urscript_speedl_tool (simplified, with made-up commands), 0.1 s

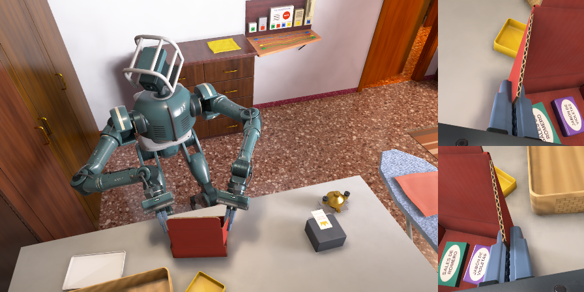R -226 914 600, 33 60 -73, -91 1 -41, 2. L -13 916 601, -27 61 -74, -94 -1 33, 2. Base. Camera 1836, -3 66 75, 100 5 0

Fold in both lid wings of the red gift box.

right: speedl(in_tool([0.000, 0.000, 0.000, 0.00, 0.00, 0.00]), a=5)
right: rq_move(255)
left: speedl(in_tool([-0.025, 0.033, -0.032, 0.27, 0.00, -0.22]), a=5)
left: rq_move(254)
set_base([0.000, 0.000, 0.00])
